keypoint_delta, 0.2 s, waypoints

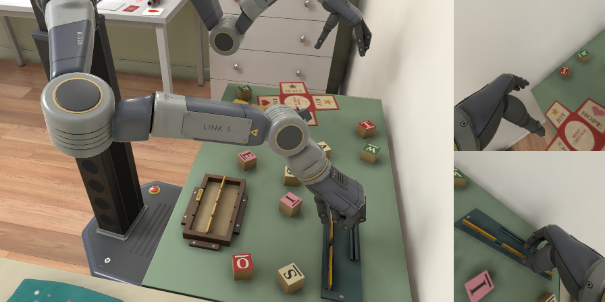R 201 571 473, 0 100 0, 98 0 -22, 16, tips 15 31 125, 24 63 125, 7 62 125, -10 40 66, -21 39 60. L 301 454 962, 0 100 0, -95 0 32, 96, tips 15 12 123, 21 -106 124, 4 -106 125, -13 -107 122, -28 -104 102. Base. Camera 626, 0 65 76, 100 1 0

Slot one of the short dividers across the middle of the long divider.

R501506499495500501504500499t500500500i500500500m500500500r500500499l499500499 L500500500500500500500500500 B500500500
